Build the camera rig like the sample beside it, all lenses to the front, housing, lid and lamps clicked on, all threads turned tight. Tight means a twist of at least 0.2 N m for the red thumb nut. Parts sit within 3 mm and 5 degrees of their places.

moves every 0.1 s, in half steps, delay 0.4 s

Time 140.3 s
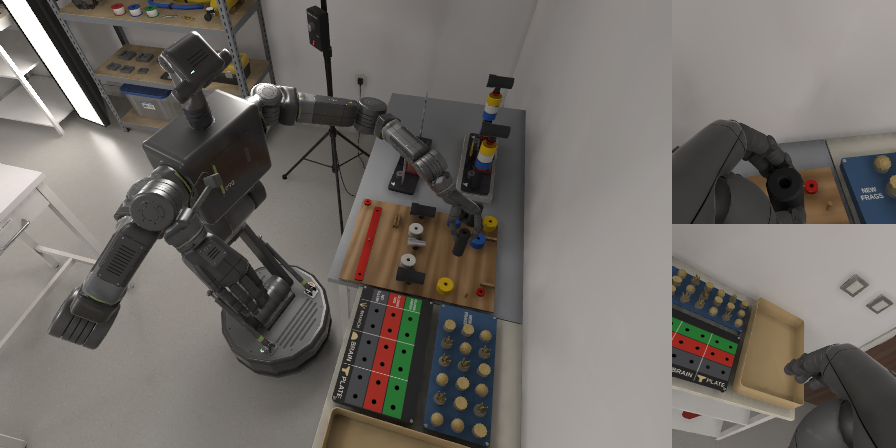C553 R446670344500600500585500447096t515488623i521606624m504606625r487607622l472604602e372673329 L578732417493582443401500512022t516470624i524435625m505433625r490457556l478458551e516701516

L473458591500524500500
L473458591500526500500
L473458591500526500500
L473456591500524500500t500473490m500516493
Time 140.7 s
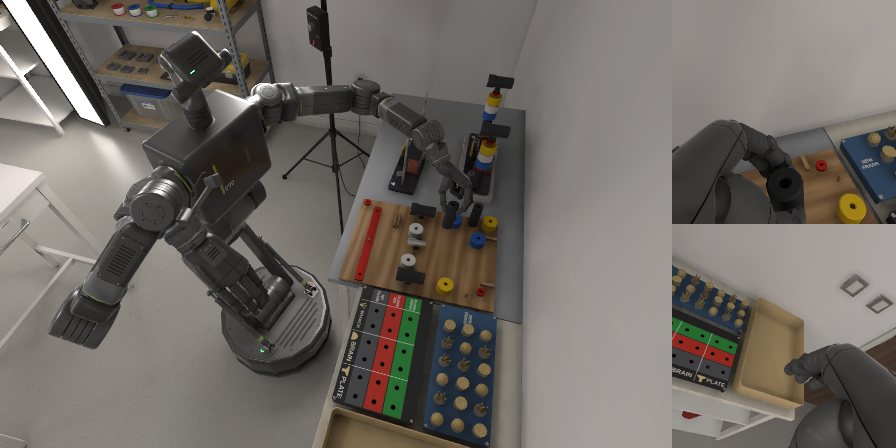C553 R446670344500600500585500447096t515488623i521606624m504606625r487607622l472604602e372673329 L572724436484582445404500528022t516471624i524435625m505433625r490457556l478458551e512697535

L471458590500524500500
L471458590499524502500
L474458590499524502500
L474458590500524500500
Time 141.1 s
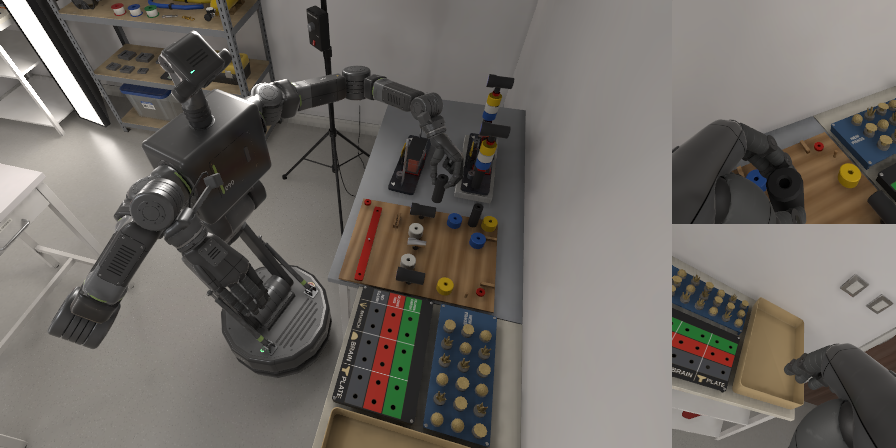C553 R446670344500600500585500447096t515488623i521606624m504606625r487607622l472604602e372673329 L566716455475582449411500545022t516471624i524435625m505433625r490457556l478458551e506693549

L472458589500524500500
L472458589500524500500
L473458587502524501500
L473460587502524501500
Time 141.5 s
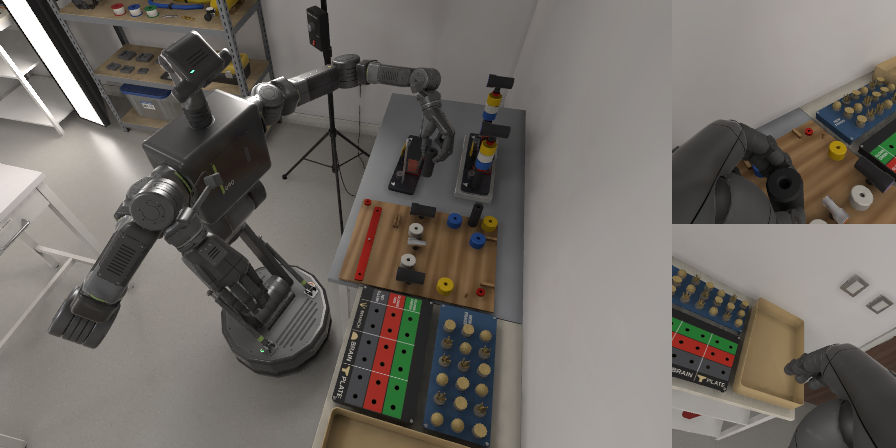C553 R446670344500600500585500447096t515488623i521606624m504606625r487607622l472604602e372673329 L560707474466582453419500559022t515471624i524435625m506433625r490457556l478458551e499688559

L475470577499520502500
L479482565499518502500
L486504542502512501500
L494522521502506501500
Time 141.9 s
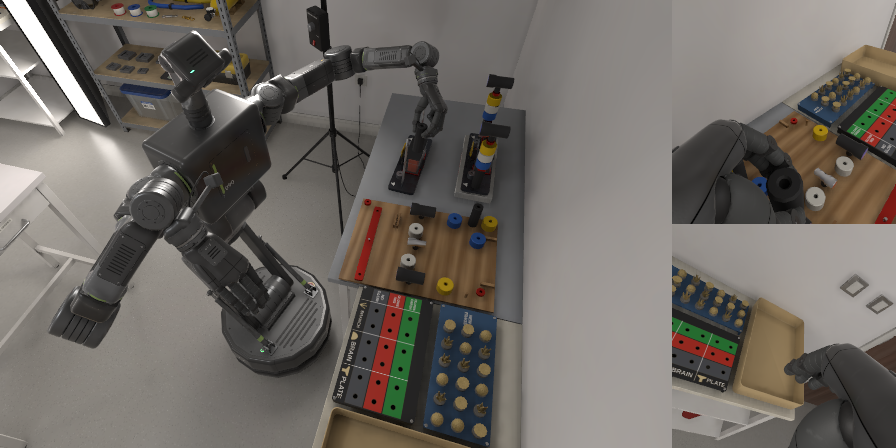C553 R446670344500600500585500447096t515488623i521606624m504606625r487607622l472604602e372673329 L554699493459582460431501572022t515471624i524435625m506433625r490457556l478458551e493685565

L496520507
hold
hold
L499498497
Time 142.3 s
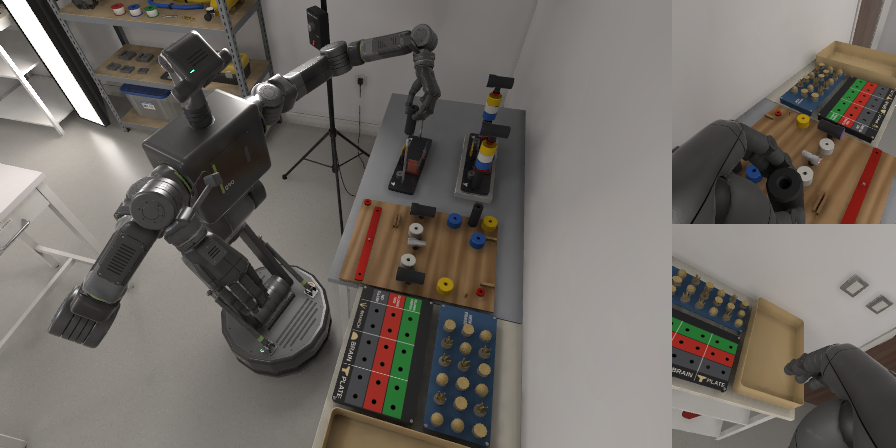C553 R446670344500600500585500447096t515488623i521606624m504606625r487607622l472604602e372673329 L549695507454582465440500580022t515471624i524435625m506433625r490457556l478458551e490683568

hold
hold
L497498496
L498498495
hold
